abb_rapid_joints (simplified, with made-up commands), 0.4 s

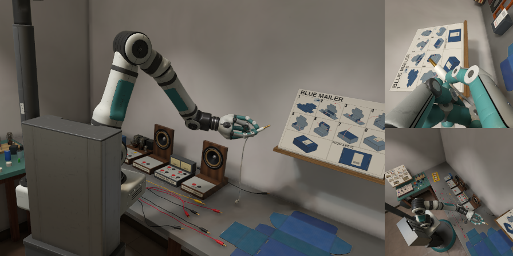R joints 31 9 130 -121 61 1, 436 -449 441, 17 -98 -7, 57 15 -81, 17, tips 0 21 113, 8 -5 143, -15 -15 87, -6 5 142, -16 -5 147. Torso joints 704. Base. Camera -721 -542 787, 91 28 -30, 32 -94 9
MoveAbsJ [31.4,8.5,129.8,-121.0,60.8,1.1], v10, fine, tool0;
g_MoveTo 17.5;
Set_thumb [0.0,20.9,112.6];
Set_index [7.7,-4.6,143.1];
Set_middle [-15.1,-15.3,86.7];
Set_ring [-6.0,5.0,142.1];
Set_little [-16.1,-5.2,147.0];
Set_torso [703.9];
Set_base [0.0,0.0,0.0];

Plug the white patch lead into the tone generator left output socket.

MoveAbsJ [24.3,0.4,130.2,-114.7,65.4,-7.7], v300, fine, tool0;
g_MoveTo 19.5;
Set_thumb [0.0,28.3,99.9];
Set_index [-3.1,1.9,135.5];
Set_middle [-12.2,-16.5,92.8];
Set_ring [3.0,-3.3,133.8];
Set_little [-15.8,-5.0,146.8];
